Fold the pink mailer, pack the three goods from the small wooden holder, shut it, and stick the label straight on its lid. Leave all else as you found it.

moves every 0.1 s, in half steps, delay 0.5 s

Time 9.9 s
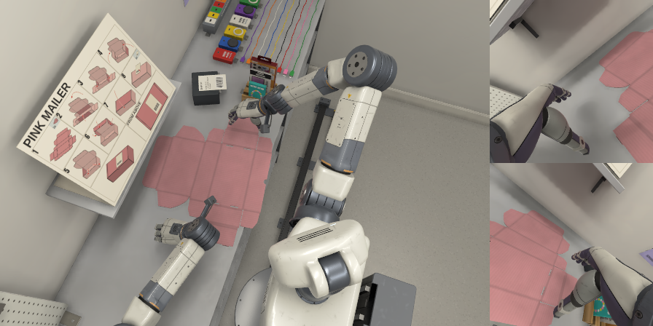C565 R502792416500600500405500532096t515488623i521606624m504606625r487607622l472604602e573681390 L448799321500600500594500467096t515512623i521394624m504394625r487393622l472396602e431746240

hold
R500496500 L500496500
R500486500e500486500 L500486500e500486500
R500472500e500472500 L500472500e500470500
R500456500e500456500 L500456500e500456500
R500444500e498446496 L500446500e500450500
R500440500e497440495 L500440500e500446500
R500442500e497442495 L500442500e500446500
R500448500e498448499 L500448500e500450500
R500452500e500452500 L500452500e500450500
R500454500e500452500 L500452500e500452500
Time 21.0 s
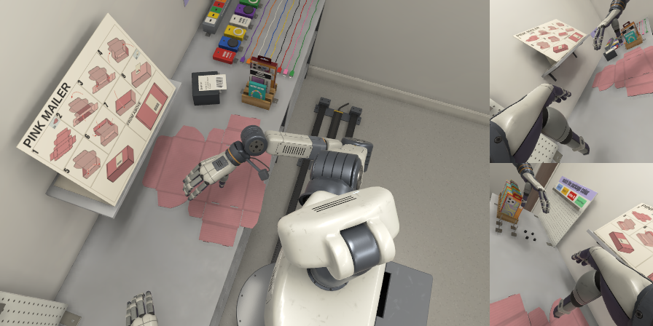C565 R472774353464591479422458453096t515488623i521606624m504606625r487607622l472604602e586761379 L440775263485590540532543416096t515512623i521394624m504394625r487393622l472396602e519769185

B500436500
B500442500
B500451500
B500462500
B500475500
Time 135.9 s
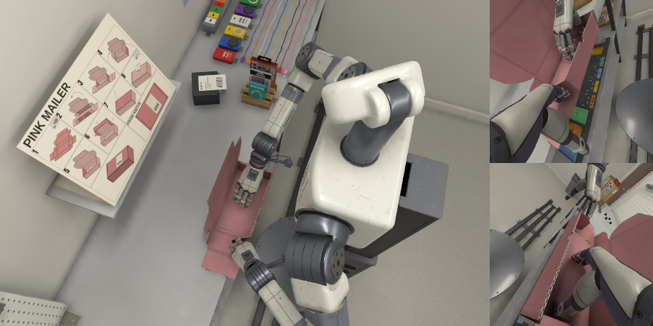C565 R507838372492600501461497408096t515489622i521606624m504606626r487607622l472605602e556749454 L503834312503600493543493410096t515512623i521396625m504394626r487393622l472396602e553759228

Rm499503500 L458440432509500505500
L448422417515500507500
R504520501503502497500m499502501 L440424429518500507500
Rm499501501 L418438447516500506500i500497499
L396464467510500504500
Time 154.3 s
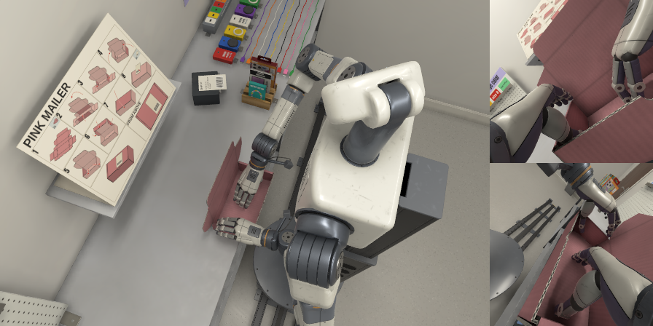C565 R506838371492600501460498408096t515490622i521606624m504607626r487607622l472605602e557750453 L488826333437576515571564470069t520492626i521406627m504409625r487404622l472404607e545771243

Lt490508498
hold
Lt489506498
Rm501487502 Lt489505498
Lt488505498
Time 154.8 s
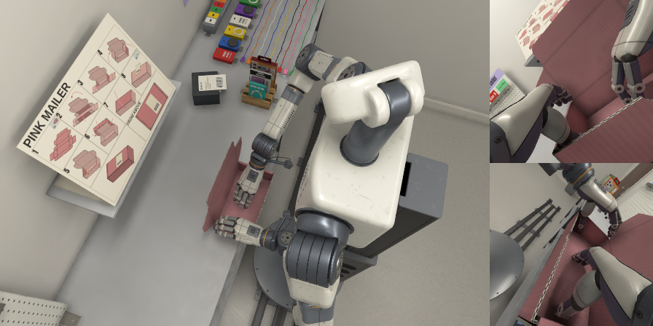C565 R506838371492600501461498408096t515490622i521606624m504607625r487607622l472605602e556750453 L487826333437576516571564470080t519501625i521406625m504406625r487404622l472404607e545771242

Lt488504498
Lt487504498
hold
L501508496497504495500t487504497
L502514494493506486500t486504497
Rm501486503 L504520493491508476500
L505522491491508474500
L505524491491504476500
L505528491493500481500m500504501e495500496
L502530491493498483500m501508502
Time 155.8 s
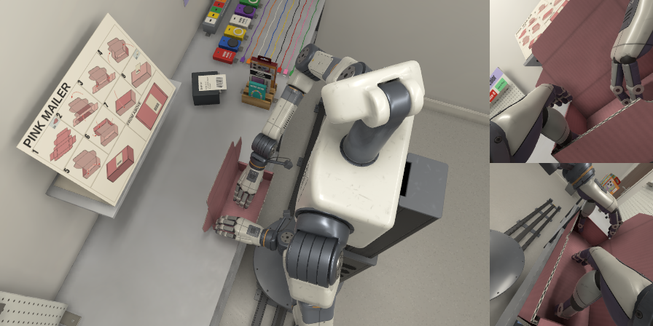C565 R506838370492600501461498408096t515490622i521606624m504607625r487607622l472605602e556750453 L488827334440578516572562469079t516500624i521406625m504406625r487404622l472404607e545770242

Rm502488502 L502530491493498486500t488508497m500512502
L501530490495498488500m500517503
Rt499502501 Lt491508498m500513504
Rm501489502 Lt499499500i500504501m500508503r500504500l500503501
Lt501494501i500506501
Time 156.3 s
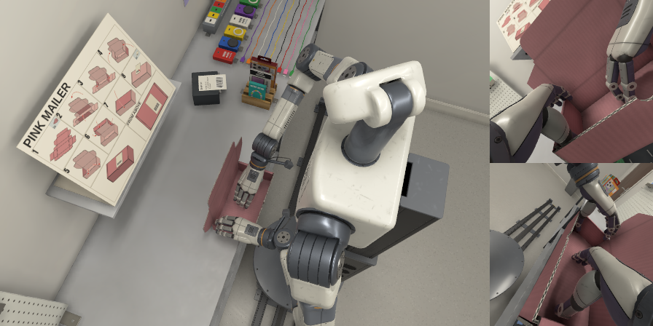C565 R507838370492600501461498408096t515490622i521606624m504606626r487607622l472605602e556750453 L489829333450586514579551466083t514498624i521406625m504394623r487404622l472404607e545770241

L499526492495500490500t501494501
Lt500495500i500501500r500497500l500497499
Lt500496500
Rm502490502 L497520495t499496500i500500501m499514504
Lt499497500i500502501m499516504
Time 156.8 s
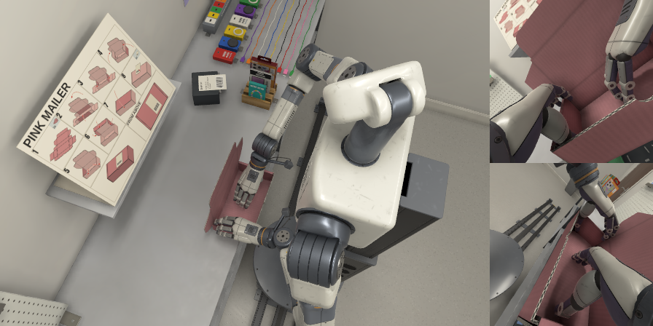C565 R507838370492600501460498408096t515490623i521606624m504605626r487607622l472605602e556750453 L490830333452587513580550467083t515496625i521409626m505388623r487408622l472407608e545770242

Rt500502500 L497520495t499499500i500501500
Rm502491501 Lt499502500
L496504499500496497500t499504499i500498499m499515503
L495484503502490507500t499505500i500497500m499514504
L498466509500480506500t498506500i500497500m499514503
Rm501491502 L505452512498472496500t499508500i500495500r500499500l500499500
L509446511501476480500t499510499i500494499m500504500r500498500l500498499
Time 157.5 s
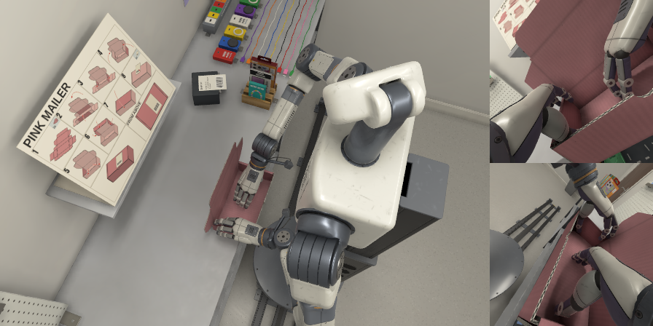C565 R507838370492600501460498408096t515490623i521606624m504606625r487607622l472605602e556750453 L490830333451587512580550467074t517488626i521412626m505386622r487405622l472404607e545770242

Rm500492502 L510448504508488470500t500509499i500494499r500497500
L507452495515498465500
L505454488517504465500t500502500i500499500r500499500e489480458
Rm501492503 L503458479522508466500
L500464466523512470500t500497500i500503500m500503500r500502500l499500500
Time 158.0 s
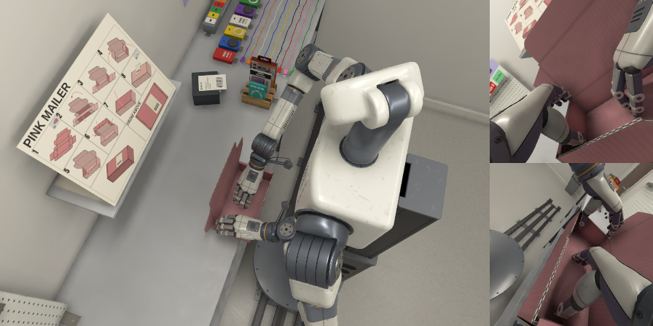C565 R506838370492600501461498408096t516490622i521606624m505606625r487607622l472605602e556750453 L490822334450587505584549479080t515499625i521406626m504401625r487404622l472404607e552772247

L497474449527516475500t500495501i500504501m500501500
L491482437527520481500t500499500i500503500m500502500r500501500l500502501
L488486429530524484500t500497500i500503500r500503500
Rm500493502 L487488427530524487500t500486501i500508501m500504500r500505500l500502501
L488488426530524487500t500498499i500502500m500505500r500504500
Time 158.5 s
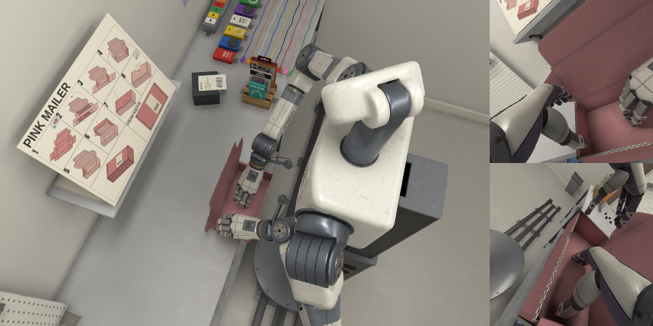C565 R506838371492600501461498408096t516490622i521606624m504606626r487607622l472605602e556750453 L493812331476595519594528481085t515503625i521403625m504403625r487402622l472404606e549766236

Rt499502500m500493501 L488488429529524485500t500500499i500501500m500505500r500504500l500502501
L492490440525520487500t500502500i500500499m500501500e481412452
L493494454519516490500t500490500i500506500m500503500
Rm501493502 L497496473514510493500t500498500i500499500m500501500
Rt499502501 L496498486t500503499i500498500
